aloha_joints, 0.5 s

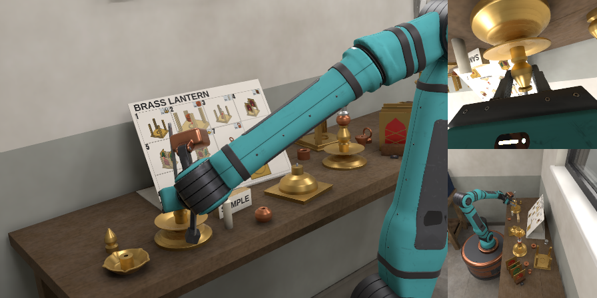R joints -74 -17 137 -70 70 113, 360 332 90, 89 -10 -45, 11 99 0, 40. Camera -636 690 516, 86 -42 -29, -46 -89 -9
[-1.292, -0.300, 2.386, -1.223, 1.214, 1.980, 0.36]

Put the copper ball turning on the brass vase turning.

[-1.320, -0.311, 2.377, -1.206, 1.243, 1.969, 0.55]
